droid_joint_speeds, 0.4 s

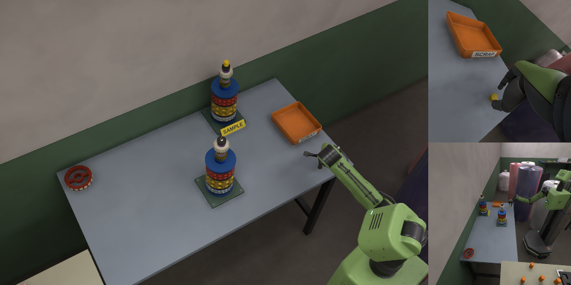R joints 13 33 105 -102 61, 487 -417 43, -1 0 -100, 43 -90 0, 17, tips 15 24 124, 15 70 126, 6 43 74, -10 40 66. Torso joints 583. Base. Camera 41 610 1590, 43 -40 -81, -66 -75 2

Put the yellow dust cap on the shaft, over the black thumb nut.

[-0.07, -0.03, -0.10, 0.20, -0.03, 0.82, 0.000, 0.000, 0.000, 0.000, 0.000, 0.000, 0.000, 0.000, 0.000, 0.000, 0.000, 0.000, 0.000, 0.000, 0.000, 0.000]
